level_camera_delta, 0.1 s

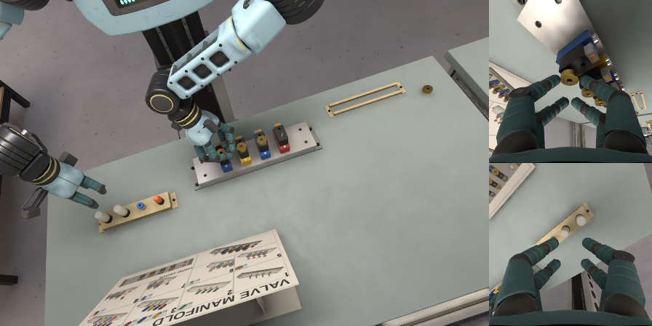R -455 592 229, 0 100 0, -94 0 35, 33, tips 18 -24 131, 19 25 131, -19 25 131, -19 -24 131. L -139 640 345, 40 90 -18, 39 1 92, 27, tips 18 21 130, 19 -22 131, -19 -10 127, -19 9 127. Base. Camera 763, -12 89 43, 99 14 0

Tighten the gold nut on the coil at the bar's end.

R500500500i500499500m500500500r500500500 L501499509500431500509t500505501i500496500m500486503r500514504 B500500500
